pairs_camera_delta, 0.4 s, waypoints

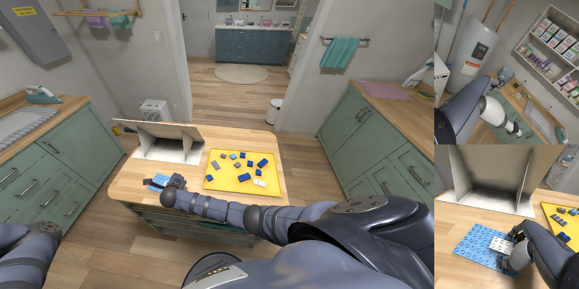R -236 207 736, -44 50 75, 31 -70 64, 21, tips 17 22 124, 16 72 125, 6 45 63, -10 43 57, -22 42 51. L -657 61 127, -66 -31 68, 71 -54 45, 96, tips 15 12 123, 21 -106 124, 4 -106 125, -13 -107 122, -28 -104 102. Base. Head -23 47. Camera 705, 0 -68 -74

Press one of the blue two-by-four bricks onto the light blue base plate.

R: position x=+16 y=-29 z=-28 rotation rx=-0.5 ry=-0.6 rz=-1.4 grip=+8 thumb thumb_x=-2 thumb_y=-6 thumb_z=+0 index index_x=-1 index_y=+6 index_z=+0 middle middle_x=+0 middle_y=-1 middle_z=+11 ring ring_x=+0 ring_y=-2 ring_z=+8 little little_x=+1 little_y=-2 little_z=+7 | L: position x=+0 y=+0 z=+0 | base forward=+0 left=+0 turn_left=+0.0
